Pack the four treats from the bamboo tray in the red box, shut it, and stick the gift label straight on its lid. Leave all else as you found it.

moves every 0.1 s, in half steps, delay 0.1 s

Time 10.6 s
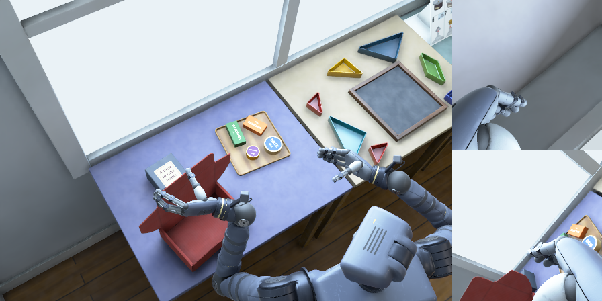C560 R589824421402496478478519596096t515488623i521606624m504606625r487607622l472604602e702868382 L469797392432483571568522570096t515512623i521394624m504394625r487393622l472396602e509885344

hold
R500496500 L500496500
R500486500e500486500 L500486500e500486500
R500472500e501470498 L500472500e501470498
R501458498e500458500 L501458498e500458500
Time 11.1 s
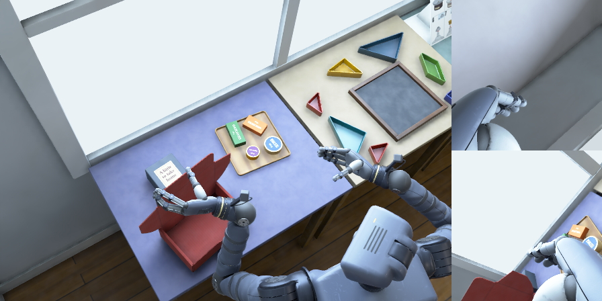C560 R589820421402496478478519596096t515488623i521606624m504606625r487607622l472604602e701865382 L469794392432483571568522570096t515512623i521394624m504394625r487393622l472396602e509882344

R501448498e498456506 L501448498e498452508
R500446500e498454508 L500446500e496450511
R500454500e499456504 L499454502e499456504
R500460500e500458500 L500460500e500460500
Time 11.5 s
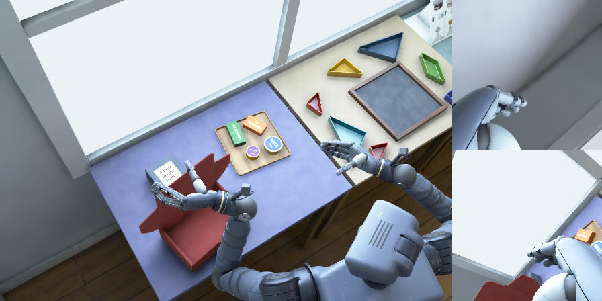C560 R589811421402496478478519596096t515488623i521606624m504606625r487607622l472604602e701857383 L469784392432483571568522570096t515512623i521394624m504394625r487393622l472396602e508874346

R500460500e500460500 L501460498e501460498
R500460500e500460500 L501460498e501460498
R500460500e501460498 L500460500e501460498
R500460500e501460498 L500460500e501460498
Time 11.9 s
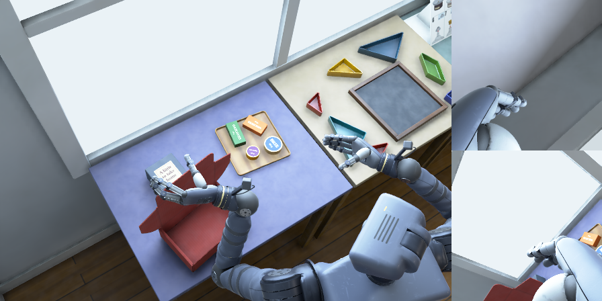C560 R589802421402496478478519596096t515488623i521606624m504606625r487607622l472604602e701848383 L470776392432483571568522570096t515512623i521394624m504394625r487393622l472396602e508865346

R500458500e500458500 L500460500e501460498
R500460500e500458500 L500460500e501460498
R500464500e501460496 L500462500e502462494
R500474500e504464489 L500472500e504468487
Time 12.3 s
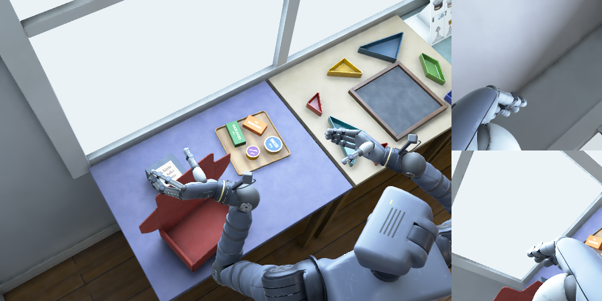C560 R589793421402496478478519596096t515488623i521606624m504606625r487607622l472604602e701839383 L470767392432483571568522570096t515512623i521394624m504394625r487393622l472396602e508856345

R501486498 Le504482489
hold
R500500500
hold
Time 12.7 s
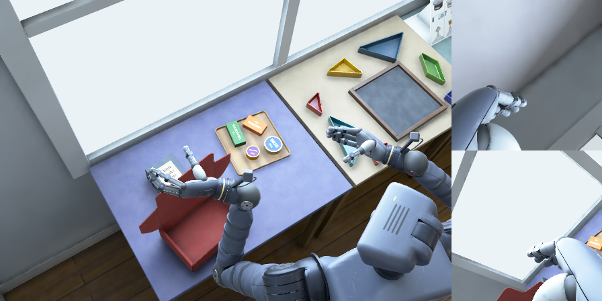C560 R589791421402496478478519596096t515488623i521606624m504606625r487607622l472604602e702835382 L470765392432483571568522570096t515512623i521394624m504394625r487393622l472396602e509852343

hold
hold
B499500508
B497500524
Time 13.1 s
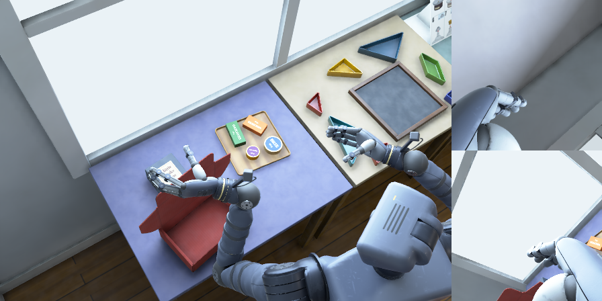C560 R589791421402496478478519596096t515488623i521606624m504606625r487607622l472604602e702835382 L469764392432483571568522570096t515512623i521394624m504394625r487393622l472396602e509852344

R498500499 L497498497 B495500542
R495498496 B493500555
R495498496 B492500561
L499500496 B492500558
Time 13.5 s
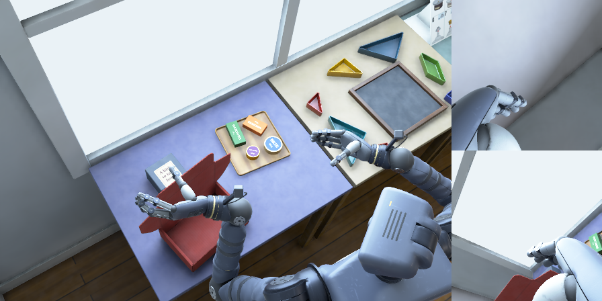C560 R575791416406496466466519592096t515488623i521606624m504606625r487607622l472604602e694835391 L461764372423483562558522578096t515512623i521394624m504394625r487393622l472396602e506852332

B494500547
L503498503 B496500531
B499500514
L503500505 B505500513
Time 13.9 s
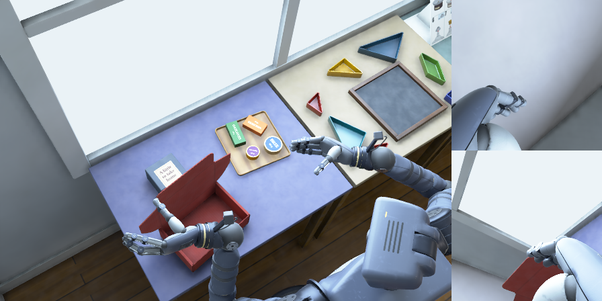C560 R563791410411496454454519587096t515488623i521606624m504606625r487607622l472604602e682835401 L455764351416483552548522585096t515512623i521394624m504394625r487393622l472396602e506852315

B513500527
L497502503 B519501546
B523501556
B524501556
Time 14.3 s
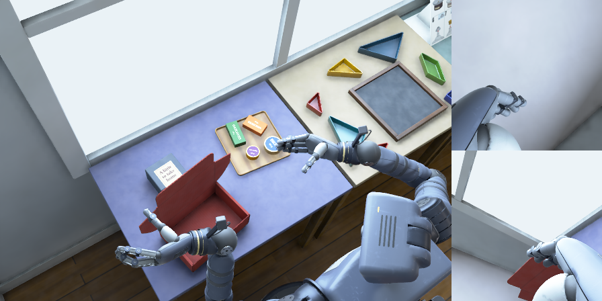C560 R551791411416496446446519582096t515488623i521606624m504606625r487607622l472604602e672835411 L449764342411483543539522589096t515512623i521394624m504394625r487393622l472396602e503852311

L499500497 B521501549
B514500535
B506500516
R507498498 L507496498
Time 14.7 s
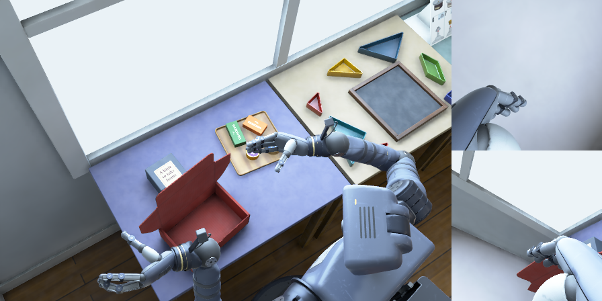C560 R533791410424496435436519575096t515488623i521606624m504606625r487607622l472604602e652835427 L441765329407484532528522593096t515512623i521394624m504394625r487393622l472396602e499852304

hold
hold
hold
hold
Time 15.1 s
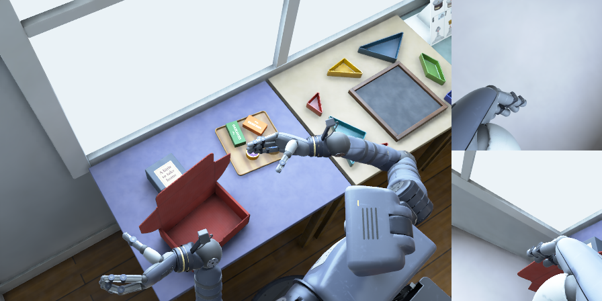C560 R534791410424496436436519575096t515488623i521606624m504606625r487607622l472604602e652835427 L442764328407483532528522594096t515512623i521394624m504394625r487393622l472396602e499852304

hold
R503498499
hold
hold
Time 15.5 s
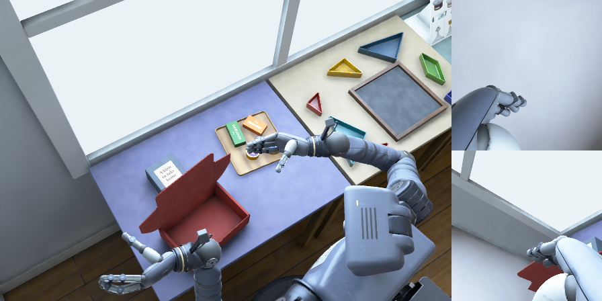C560 R534791410424496436436519575096t515488623i521606624m504606625r487607622l472604602e652835427 L442764328407483532528522594096t515512623i521394624m504394625r487393622l472396602e499852304

R500490500497500503500t500503501i500497501m500497500r500497500l500498501
R501478498493498508500t500511501i500489501m500488500r500488500l500491504
R501458496486496517500t500512501i500489501m500488500r500488500
R501442496482494524500t500512500i500488500m500488500r500489500
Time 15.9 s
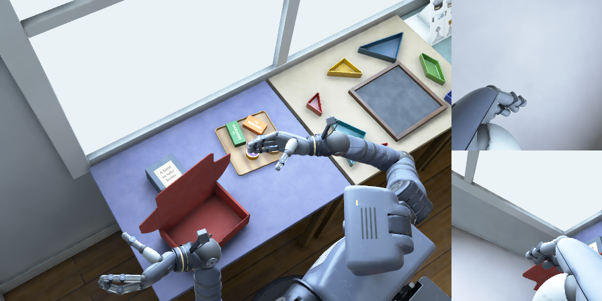C560 R534785409425488435434519573084t515497625i521596626m504597625r488597622l472597606e650836427 L442764328407483532528522594096t515512623i521394624m504394625r487393622l472396602e499852304

R503434499479494527500t500508500m500494500l501496502
R504430499476494528500t500512501i500494501m500496500r500494500l501494503
R507430498476492530500t500504500i500498500m500497500r500497500l501494503
R509432499476490530500t500510500i500496500r500496500l500495502
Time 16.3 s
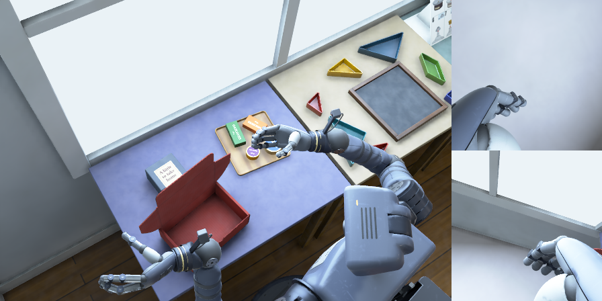C560 R535772409432466435428516567067t515508625i521589626m504590625r488590622l473592608e644840426 L442764328407483532528522594096t515512623i521394624m504394625r487393622l472396602e499852304

R512434502476490528500t501524496i500488499m500493499
R514436502477490526500t500501500i500500499m500499500
R518438504477488526500t500491500i500502500m500499500
R519440506476488528500
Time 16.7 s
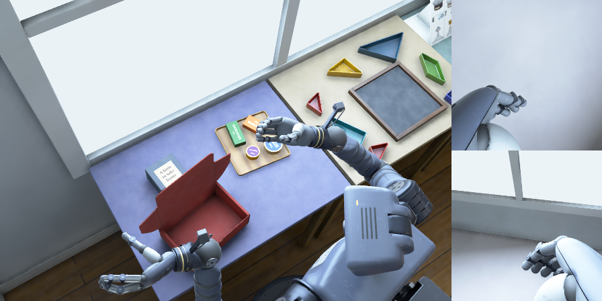C560 R538757409447442439420512558050t515520624i521583625m504586625r488587622l472589609e635844424 L442764328407483532528522594096t515512623i521394624m504394625r487393622l472396602e499852304

R521442507476488528500
R522444509477488526500
R526448511477486526500
R527450513477486526500
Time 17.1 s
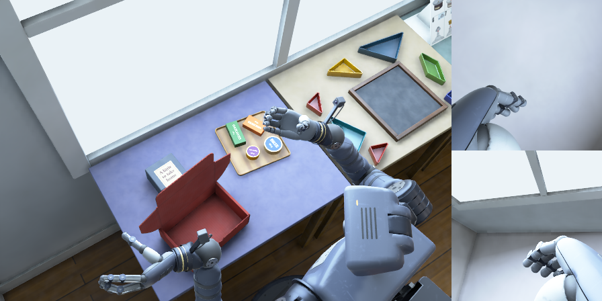C560 R544742412469421448412503548064t515508624i521586626m504587625r488587622l472589609e623847420 L442764328407483532528522594096t515512623i521394624m504394625r487393622l472396602e499852304

R529452514477484526500
R529456516477484526500
R530460518477484526500
R529462520477484526500
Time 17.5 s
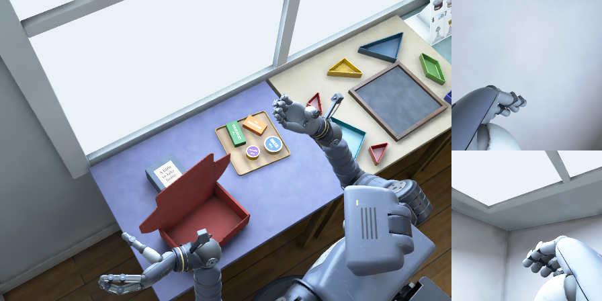C560 R552732416491409460408493537064t515508624i521586626m504587625r488587622l472589609e613849417 L442764328407483532528522594096t515512623i521394624m504394625r487393622l472396602e499852304

R530464523477484524500
R530468523479482525500e470496494
R532472523479482525500e482492505
R531474527477482524500e472496495
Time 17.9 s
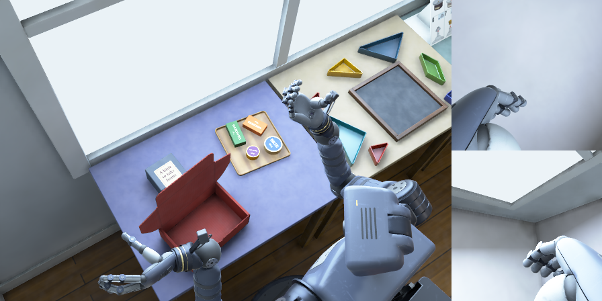C560 R558725421510404473406482528064t515508624i521586626m504587625r488587622l472589609e607849415 L441764328407483532528522594096t515512623i521394624m504394625r487393622l472396602e499852304

R531478529477482524500e458500480
R529480528479482525500e455498477
R527484528479480525500e461496483
R528486530479480525500e466494487
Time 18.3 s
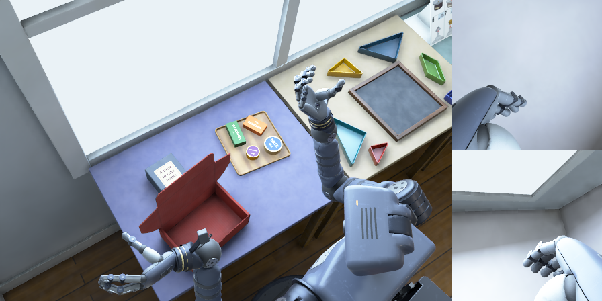C560 R566720428532406494407467518064t515508624i521586626m504587625r488587622l472589609e598848412 L441764328407483532528522594096t515512623i521394624m504394625r487393622l472396602e499852304

R527490534479480525500e471494491
R525492533479480525500e480492498
R519494532480478523500e496488513
R515496532480476523500e506486525
